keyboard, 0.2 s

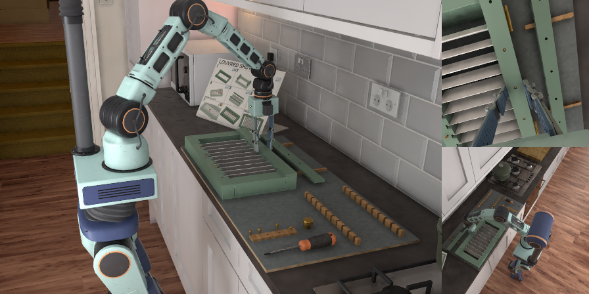R 159 630 1636, 4 100 1, 95 -4 32, 39. Base. Camera 712, 0 36 93, 100 -1 0

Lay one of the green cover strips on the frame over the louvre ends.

> z13
